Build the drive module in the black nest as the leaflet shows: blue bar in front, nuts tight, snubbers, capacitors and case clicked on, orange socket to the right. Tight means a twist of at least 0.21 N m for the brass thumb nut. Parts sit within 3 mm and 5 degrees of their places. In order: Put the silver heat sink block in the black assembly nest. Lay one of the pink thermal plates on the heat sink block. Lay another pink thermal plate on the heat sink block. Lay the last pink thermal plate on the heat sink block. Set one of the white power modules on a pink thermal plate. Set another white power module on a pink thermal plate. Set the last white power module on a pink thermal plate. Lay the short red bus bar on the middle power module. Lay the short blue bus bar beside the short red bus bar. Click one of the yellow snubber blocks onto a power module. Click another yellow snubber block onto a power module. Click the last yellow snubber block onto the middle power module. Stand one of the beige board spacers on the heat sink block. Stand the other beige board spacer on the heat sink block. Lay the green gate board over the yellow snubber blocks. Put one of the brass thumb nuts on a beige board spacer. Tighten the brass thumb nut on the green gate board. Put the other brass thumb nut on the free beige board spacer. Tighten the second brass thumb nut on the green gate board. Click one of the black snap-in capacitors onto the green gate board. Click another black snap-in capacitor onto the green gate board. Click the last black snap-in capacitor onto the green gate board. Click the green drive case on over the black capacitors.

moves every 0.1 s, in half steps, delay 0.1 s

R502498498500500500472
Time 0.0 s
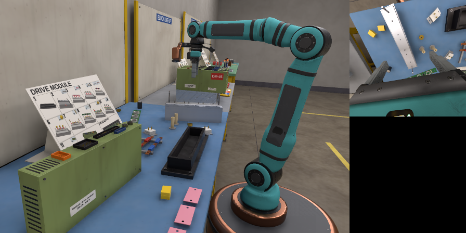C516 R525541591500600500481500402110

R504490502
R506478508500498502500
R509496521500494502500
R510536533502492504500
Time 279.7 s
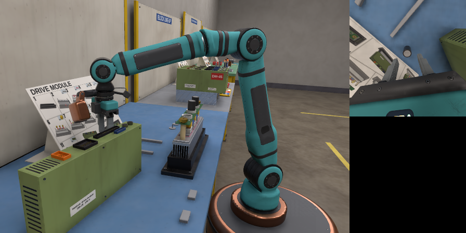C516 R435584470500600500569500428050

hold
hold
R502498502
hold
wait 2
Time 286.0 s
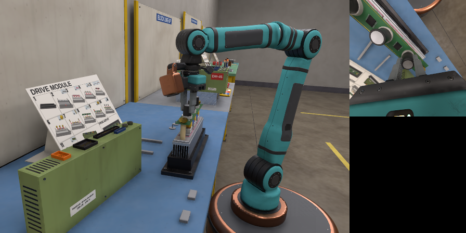C516 R510556464500600500570500429028

hold
hold
R502498500500500500500
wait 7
R502498500500500500515
R502498500500500500514
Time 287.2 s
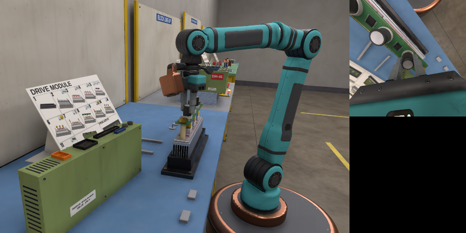C516 R510556464500600500570500429030

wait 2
R502496500
R502488500
R500474498500500502540
R491444489500500502540
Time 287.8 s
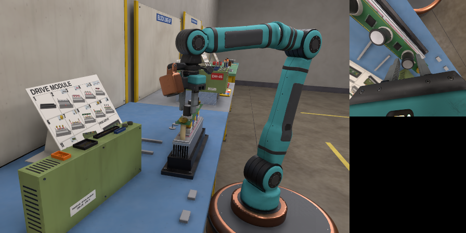C516 R510555464500600500570500429042

R475424477500500500533
R447426451500498500500
R422448427500494500500
R405474408500490500500
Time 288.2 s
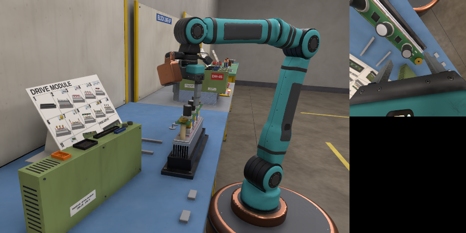C516 R505545460500600500570500429084

R399490402500488500500
R398498400500486500500
R398500400500482500500
R398500400500480500500
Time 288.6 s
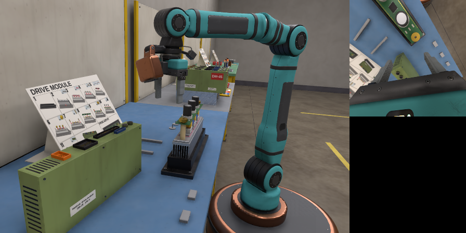C516 R488543444500600500575500434084

R398500402500480500500
R398500402500480502500
R398500402498480502500
R398498402498480502500
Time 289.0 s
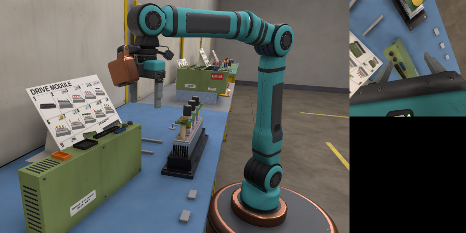C516 R474543430500600501581500442084

R397500404498480500500
R399506406500482500500
R407516412500482500500
R424530427500486502500
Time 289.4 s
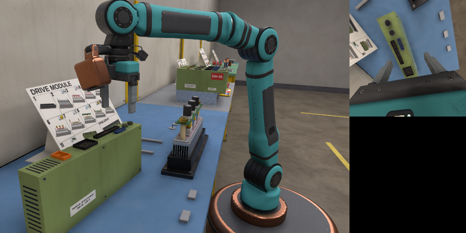C516 R455544412500600500588500452084

R447542449500488502500
R470542472
R487532487
R496520496498498500500
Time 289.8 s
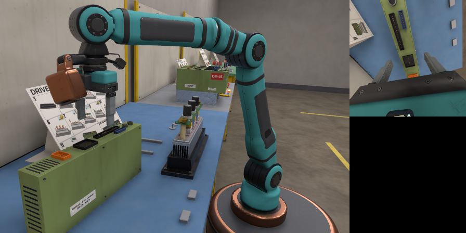C516 R446550404500600501591501458084

hold
R502500502
hold
hold
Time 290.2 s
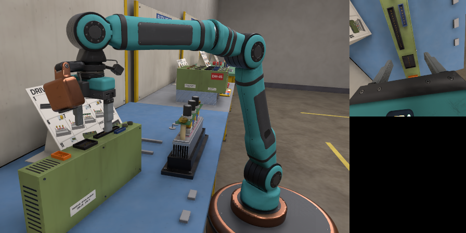C516 R445552403500600500591500458084

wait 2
R502508502
R502524502
R502552504
R502574504
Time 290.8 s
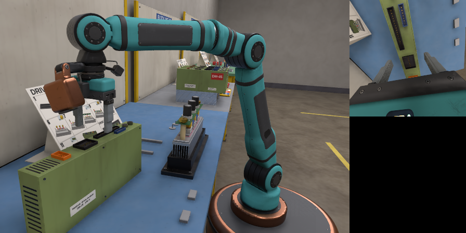C516 R445555403500600500591500458084

R502584504
R502578502
R502558502
R502538502
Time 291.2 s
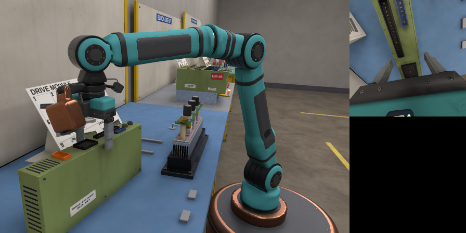C516 R445568404500600500591500458084

R502520502
hold
hold
hold
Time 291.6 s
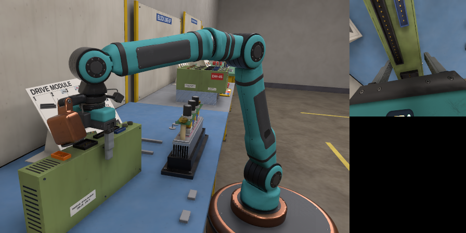C516 R445572404500600500591500458084

R502496500500500500460
R502496500502500500460
R502496500500500500460
R504498502500500500460
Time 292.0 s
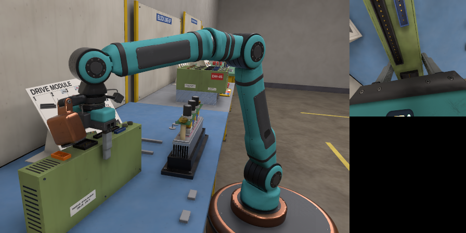C516 R445572404500600500591500458060

R502498502500500500490
R502498502500500500490
R502498502500500500490
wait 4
R502482502
R504464502500502500500
R506430506500512500500
R511396511500524502500
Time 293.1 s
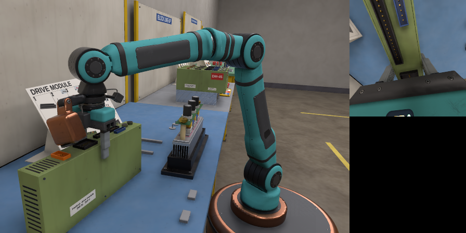C516 R445570404501600501591500458060

R521368521500546502500
R530362532498566502500
R541366544498578502500
R551376557498584502500
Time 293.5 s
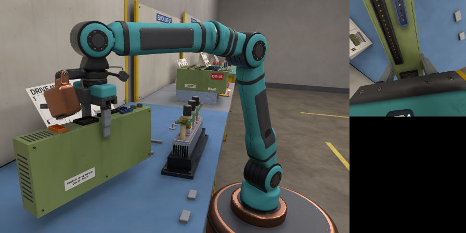C516 R447554406501600501579500439060

R562386568500584502500
R568398576500584502500
R573408582500584502500
R577416589500584502500
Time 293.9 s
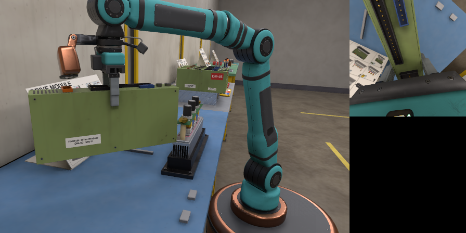C516 R457535418500600500535500406060

R581422593500584502500
R585430595500584500500
R587436595500584500500
R587440597500584500500
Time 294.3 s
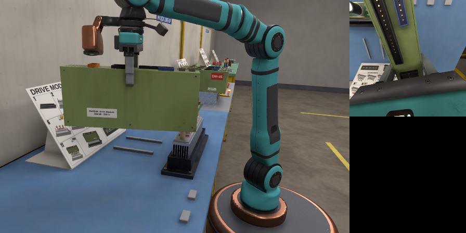C516 R470523432500600500485500401060

R586442599500584502500
R588444599500584502500
R588444601500584500500
R588446599500584500500
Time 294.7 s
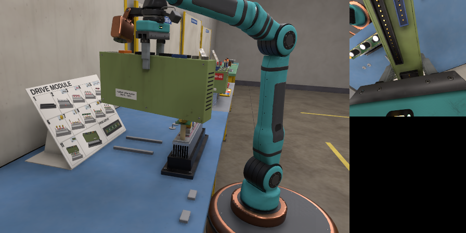C516 R482516446500600500445500417060

R588446599500584500500
R588446599502584500500
R590448601502584500500
R590456601500584500500
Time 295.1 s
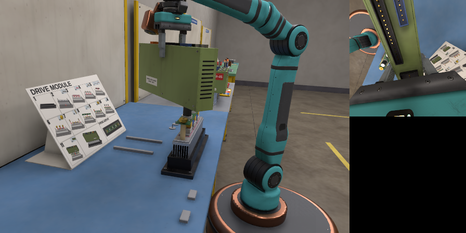C516 R497507464500600500409500459060

R588478599500584500500
R583504593500582500500
R562534572500570500500
R541552546500554500500
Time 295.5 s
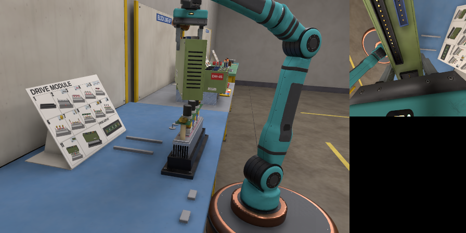C516 R511505479500600500400500507060

R521552523500532500500
R510540509
R504520502
hold
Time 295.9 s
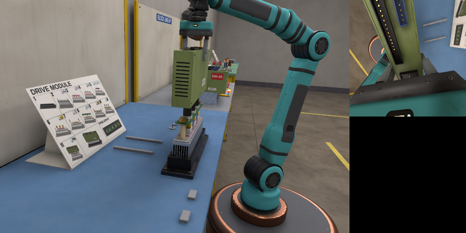C516 R514513483500600500403500526060

hold
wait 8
R502498498
R502504498
R502508498
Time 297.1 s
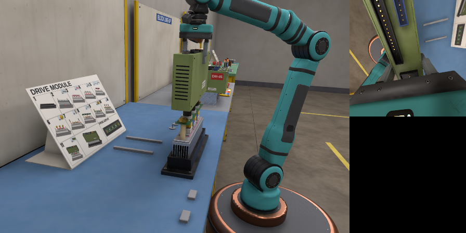C516 R514515483500600500403500526060

R504512500
R504518500
R504526502
R502536500
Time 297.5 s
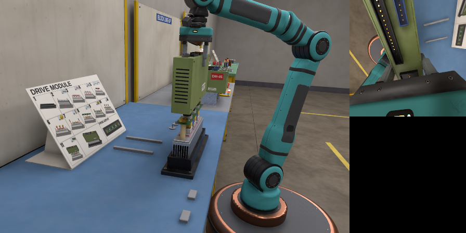C516 R515519483500600500403500526060

R502544500
R502550500
R504552502
R504552502
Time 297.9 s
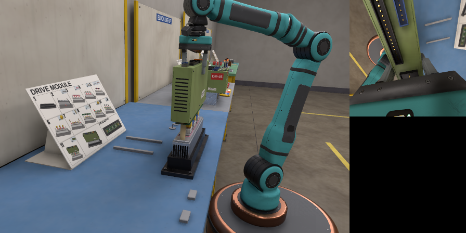C516 R514527483500600500403500526060

R504552502
R502552500
R502552500
R502546500
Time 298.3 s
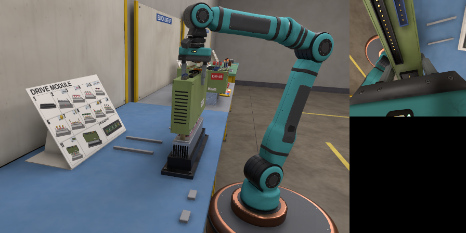C516 R515537483500600500403500526060

R502536500
R502526500
R502518500
R502512500
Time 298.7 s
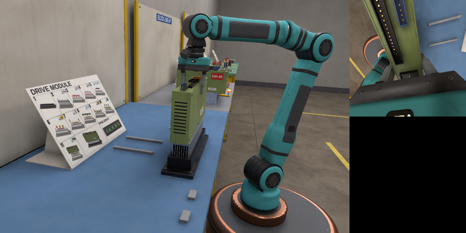C516 R515544483500600500403500526060

R502510500
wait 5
R502494500500500500500
hold
hold
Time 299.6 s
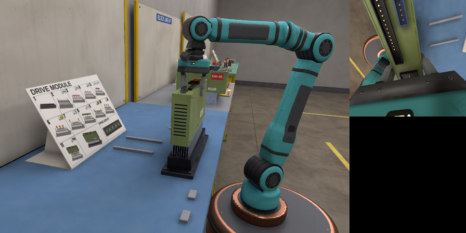C516 R515545484500600500403500526060

hold
R502492500
hold
hold
hold
R502498500500500500520
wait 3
R502498500
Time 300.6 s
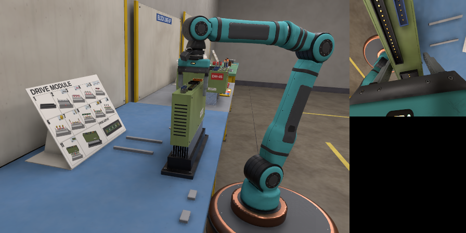C516 R515544484500600500403500526080

R502492500502502500500
R502478498502502500530
R502444498
R502410498
R502384500
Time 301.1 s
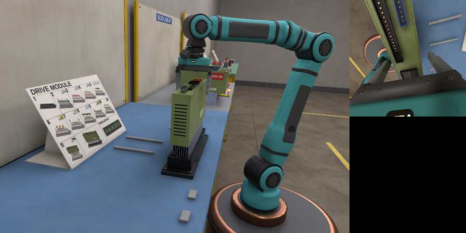C516 R514540483500600501404500526110

R502376500
R502386500
R502404500
R504432498
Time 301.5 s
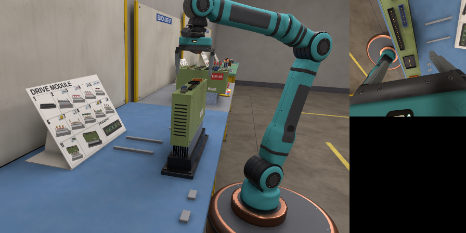C516 R514521483500600501404500526110

R502454498
hold
R502488500
hold
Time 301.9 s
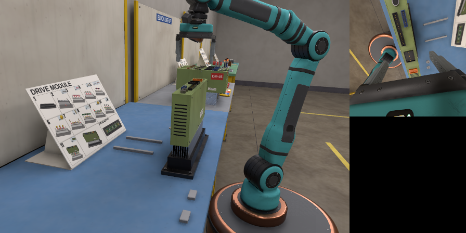C516 R514514483500600501404500526110

hold
hold
hold
hold
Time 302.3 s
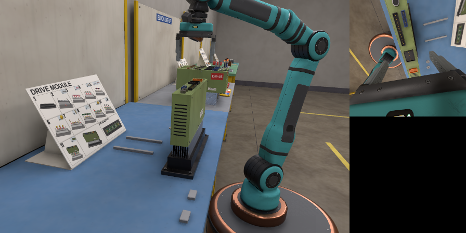C516 R515514483500600501404500526110

hold
hold
hold
hold
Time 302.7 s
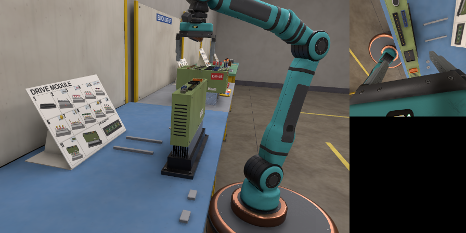C516 R515514483500600501404500526110

done
